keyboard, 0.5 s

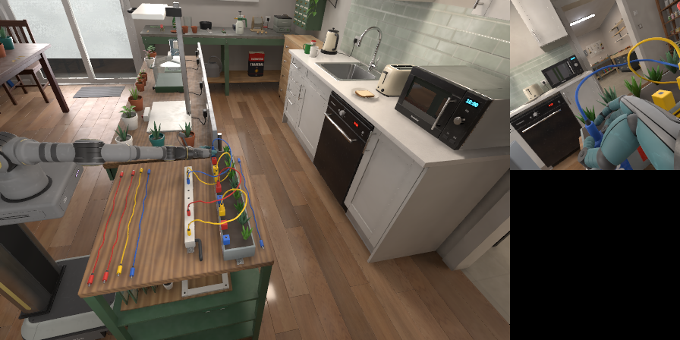R -162 697 1015, 44 29 85, 89 0 -46, 12, tips 14 22 90, 15 57 92, 5 36 62. Base. Camera 1595, 4 63 78, 100 -6 0

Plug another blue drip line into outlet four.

> a41 r23 s96 k15 q4 j2
